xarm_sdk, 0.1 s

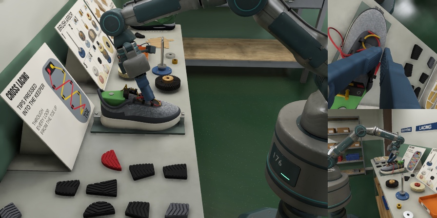R 582 -202 974, -31 34 -89, 14 94 31, 3. Base. Camera 849 650 1502, -29 -79 -54, -94 34 2
arm.set_servo_cartesian([582.0, -201.6, 973.9, 160.5, -19.7, 178.3])
arm.set_gripper_position(30)
base.move(0.0, 0.0, 0.0)

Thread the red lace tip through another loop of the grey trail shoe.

arm.set_servo_cartesian([582.2, -201.5, 972.6, 162.1, -20.2, 177.2])
arm.set_gripper_position(27)
